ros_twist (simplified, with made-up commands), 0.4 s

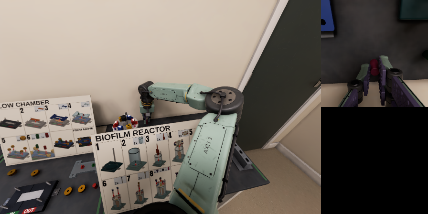R 779 88 39, 11 9 -99, -17 98 7, 12. Base. Camera 243 0 543, 80 0 -60, 0 -100 0

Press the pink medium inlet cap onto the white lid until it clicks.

twist: {linear: {x: 0.000, y: 0.000, z: 0.039}, angular: {x: 0.00, y: 0.00, z: 0.00}}
gripper: {position: 0.000}
cmd_vel: {linear: {x: 0.000, y: 0.000}, angular: {z: 0.000}}
